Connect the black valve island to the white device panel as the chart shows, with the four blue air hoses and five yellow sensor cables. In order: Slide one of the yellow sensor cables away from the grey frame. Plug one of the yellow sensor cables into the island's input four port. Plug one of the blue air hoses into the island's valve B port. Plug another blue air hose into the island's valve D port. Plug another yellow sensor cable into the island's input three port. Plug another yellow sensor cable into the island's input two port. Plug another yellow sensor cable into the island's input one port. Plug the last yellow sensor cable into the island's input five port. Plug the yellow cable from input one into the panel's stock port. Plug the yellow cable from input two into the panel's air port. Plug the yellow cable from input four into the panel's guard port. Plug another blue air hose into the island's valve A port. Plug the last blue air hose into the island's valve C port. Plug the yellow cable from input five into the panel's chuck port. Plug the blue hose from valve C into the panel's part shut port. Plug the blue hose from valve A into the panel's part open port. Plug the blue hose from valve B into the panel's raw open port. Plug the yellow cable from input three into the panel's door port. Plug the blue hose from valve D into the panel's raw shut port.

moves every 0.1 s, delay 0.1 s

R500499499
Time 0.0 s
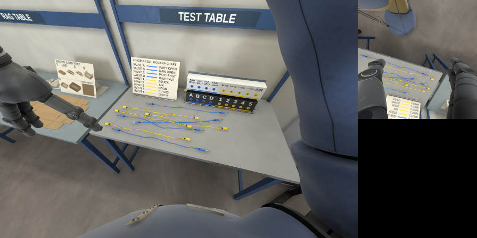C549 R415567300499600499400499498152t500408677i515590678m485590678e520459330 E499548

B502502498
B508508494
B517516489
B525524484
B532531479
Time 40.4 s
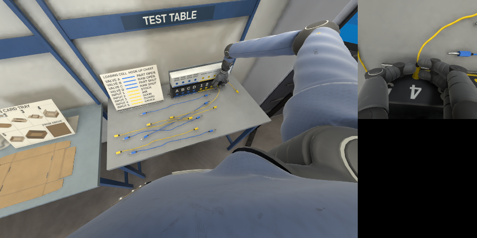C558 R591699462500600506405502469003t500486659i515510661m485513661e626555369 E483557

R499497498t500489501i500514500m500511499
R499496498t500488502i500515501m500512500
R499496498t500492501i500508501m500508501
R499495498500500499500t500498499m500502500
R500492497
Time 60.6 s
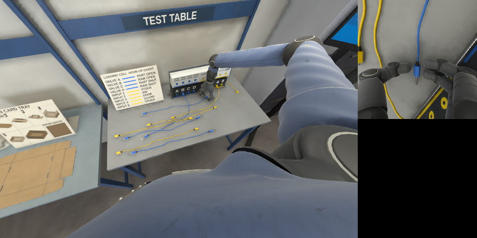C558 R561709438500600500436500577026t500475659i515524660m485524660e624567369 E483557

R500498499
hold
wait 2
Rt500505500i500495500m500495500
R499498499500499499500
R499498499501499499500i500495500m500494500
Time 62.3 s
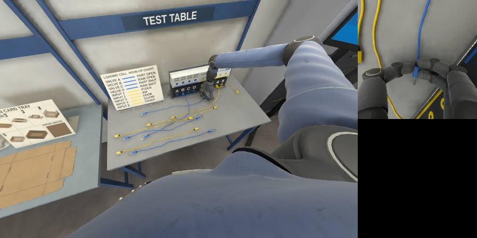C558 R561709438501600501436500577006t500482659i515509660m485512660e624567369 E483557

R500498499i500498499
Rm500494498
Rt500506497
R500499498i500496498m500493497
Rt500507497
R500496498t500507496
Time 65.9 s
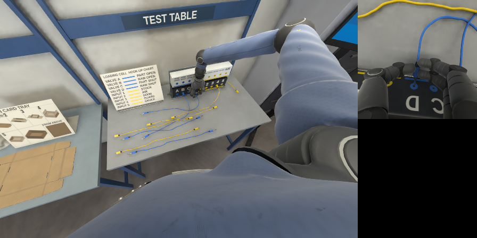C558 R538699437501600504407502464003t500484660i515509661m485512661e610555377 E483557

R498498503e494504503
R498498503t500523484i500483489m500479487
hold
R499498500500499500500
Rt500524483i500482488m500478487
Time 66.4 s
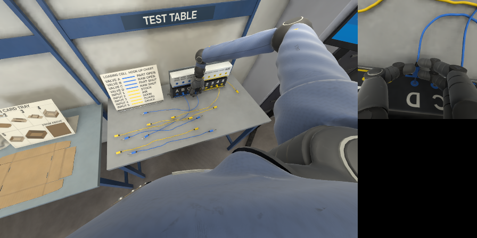C558 R537699439501600504407502465003t500484660i515509661m485511661e609555378 E483557

hold
hold
R498498503
R496498507
R496498508
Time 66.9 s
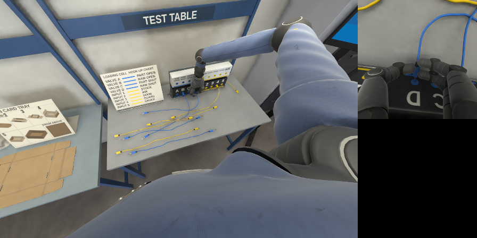C558 R537698440501600504407502464003t500484660i515509661m485511662e608555378 E483557

R495498510
R495499510
R495498512
R494498515503500501500
R494498517504500501500
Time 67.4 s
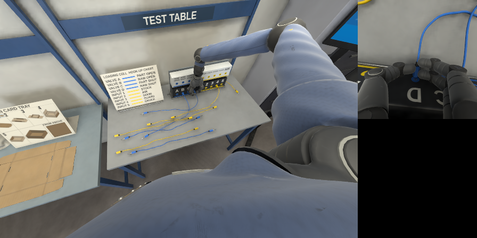C558 R536699444501600503407502464003t500485660i515510661m485512662e605556380 E483557

hold
hold
R497498505
R498498503
R498498501
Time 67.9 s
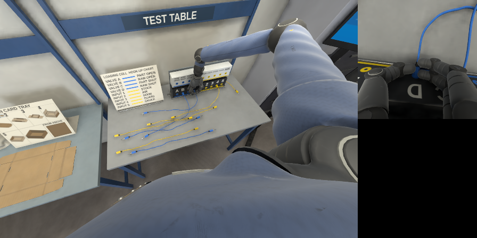C558 R535699446500600506407502464003t500485660i515510661m485511662e605557380 E483557

R498498500
R498498500
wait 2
R499498498t500521485i500484489m500480488
R499498497t500509492i500496494m500493493
Rt500496497i500509498m500507497
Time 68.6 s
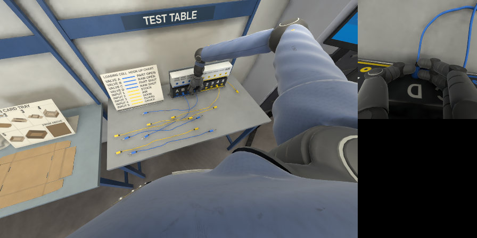C558 R536699445500600506407502464003t500485660i515509661m485511662e607556379 E483557

R499497497501500499500t500490499i500514499m500512498
R499496497t500489500i500515501m500513499
R500496497i500509502m500509501
R500495498500500499500t500498501i500503501m500503501
R500493499
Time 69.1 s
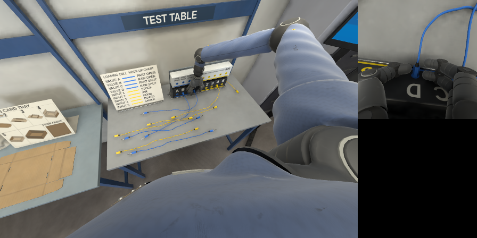C558 R536698444501600507407503464027t500475658i515524660m485524659e607556378 E483557

R501486496t500501500i500499500
R504478491e509490497
R512474483500504500500e518487493
R520475476500509500500e527490488
R525482474499519500500
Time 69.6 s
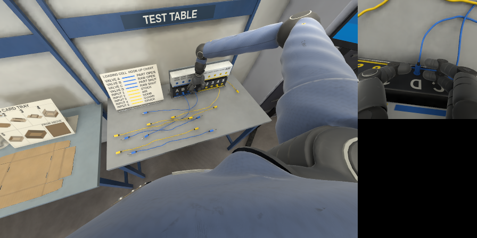C558 R537690442501600508406504465026t500475659i515524660m485524660e613550376 E483557

R527491474498528501500
R526497477498532501500e524506486
R525499479499533501500
R523499480499533501500
R523500480499533501500e519506487
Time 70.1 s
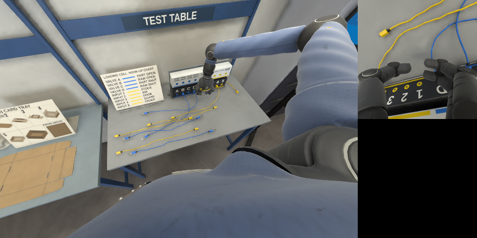C558 R551686429503600505401502510026t500475659i515524660m485524660e628551367 E483557

R522500480499533501500
R522501480499533501500
R524503479499532501500
R524504479500531501500
R522507480500526501500
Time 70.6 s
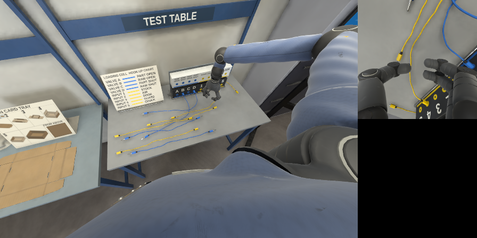C558 R566688418503600502430501571026t500475659i515524660m485524660e641555358 E483557

R519508483500520501500e517503485
R516509486500513500500e512503489
R511507489500507500500
R505504493
R502502496
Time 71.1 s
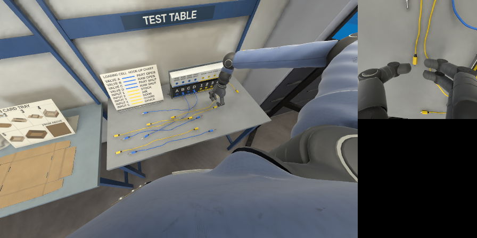C558 R575691410503600501458500591026t500475659i515524660m485524660e649556350 E483557

R500499498
hold
hold
R500503498
R500509498500500501500
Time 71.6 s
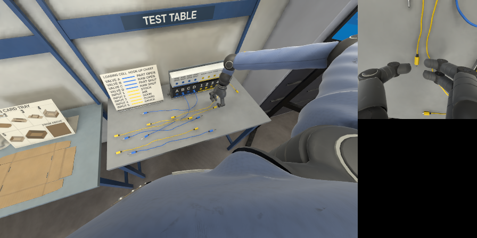C558 R576692409503600501458500591026t500475659i515524660m485524660e650556350 E483557

R499514498499500501500
R499518498499500501500
R499520498
R500520498500500501500
R499517498e496507503
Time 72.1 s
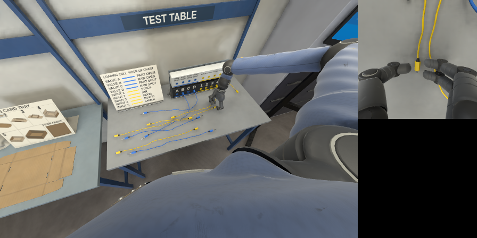C558 R576701408501600500458501591026t500475659i515524660m485524660e648561351 E483557

R500513498e496505503
R499507500
R499503499
R499501498
hold
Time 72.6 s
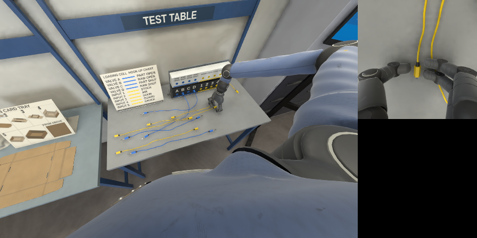C558 R576708408501600500458501591026t500475659i515524660m485524660e647563352 E483557

hold
hold
Rt500505500i500495500m500495500
hold
R499498499501500499500i500495500m500495500
Rt500503500i500495500m500495500
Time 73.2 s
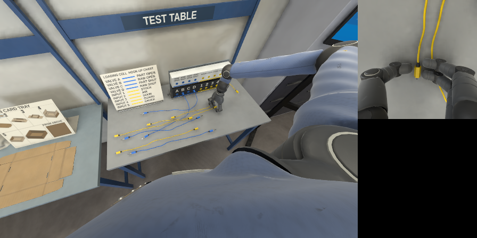C558 R576709408501600500458500591018t500479659i515520660m485520660e647563352 E483557

Rt500503500i500495500m500495500
Rt500503500i500495500m500495500
Rt500503500i500495500m500495500
Rt500504500i500495500m500495500
Rt500504500i500495500m500495500
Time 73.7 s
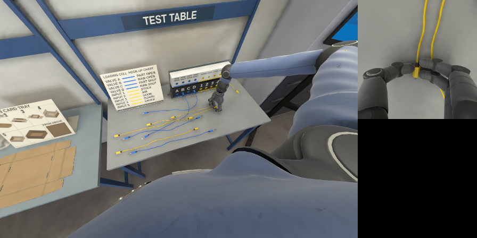C558 R576708408501600500458500591008t500483659i515513660m485513660e647563352 E483557

Rt500499500i500495500m500500499
Rt500503498i500498499m500497498
R499499498500500499500i500499498
R499497498t500505498i500499499m500496499
R499493499i500498499
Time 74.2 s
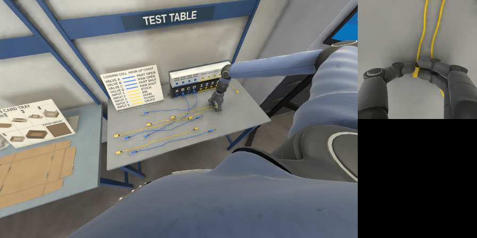C558 R576708408502600500458501591005t500484659i515510660m485512660e646563352 E483557

R500487499500499500500t500505497i500497498m500495498
R500478499500494500500i500496498m500494497
R500470500499489500500t500506497
R501464503498481499500e501482501
R501462508498474498500t500507496i500495497
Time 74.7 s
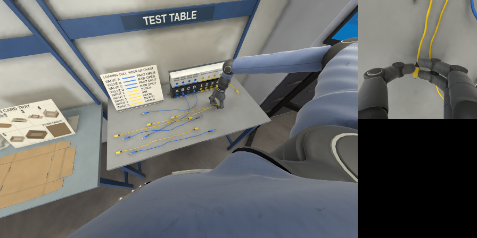C558 R576698408502600500447501585005t500484659i515510660m485512661e649560350 E483557

R503465516498470497500m500493496
R506473522497468496500i500494497
R509484528497467496500t500508495m500492496
R509495531498467496500e480493518
R508502533499467496500e478495518
